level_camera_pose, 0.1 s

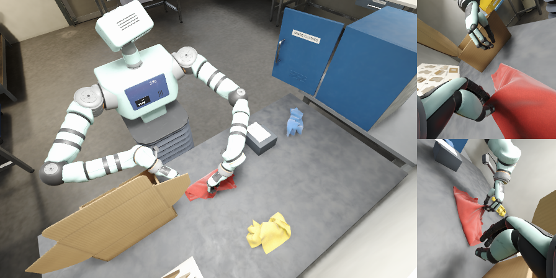R -212 842 415, 8 100 -4, 91 -9 -40, 12, tips 13 27 105, 18 52 106, 3 51 105. L -35 869 389, 3 100 -5, 84 0 54, 1, tips 13 -35 103, 17 -47 104, 4 -50 104. Base. Camera 925, -6 79 61, 100 7 0
R447711354508600496591491460012t500500500i500500500m500500500 L491717347503600495584500554001t500500500i500500500m500500500 B500500500

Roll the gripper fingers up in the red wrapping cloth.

R447710354508600496591491460012 L491714348507599488584500554000t500498499i500503499
